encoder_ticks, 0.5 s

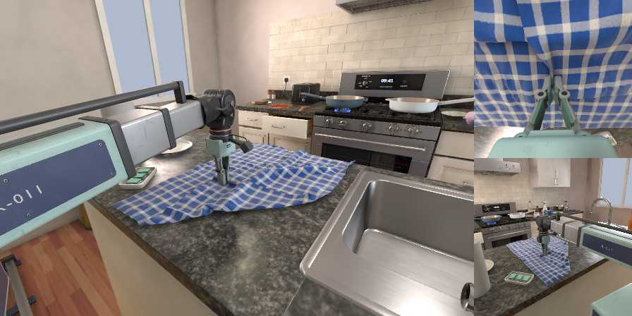R joints -16 96 80 80 0 -96 94, 642 173 927, 0 0 -100, -98 -22 0, 4. Torso joints 602. Base. Camera 283 -311 1232, 61 70 -37, 75 -66 -3
1862,3139,80,80,2046,957,3115,4,602,0,0,2048

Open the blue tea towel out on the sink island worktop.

1862,3148,76,76,2046,947,3115,5,602,0,0,2048
